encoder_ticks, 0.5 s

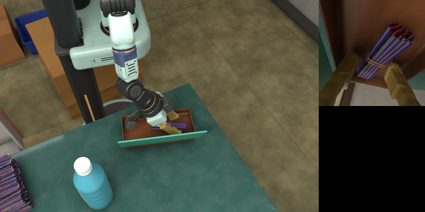R joints 93 48 110 63 35 -143, 160 -304 28, 51 -8 -86, 12 99 -2, 41. Torso joints 621. Camera 15 -726 803, 13 53 -84, 97 -23 0
3105,2593,3301,2760,2450,426,41,621

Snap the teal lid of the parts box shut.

3099,2547,3311,2710,2460,491,41,621
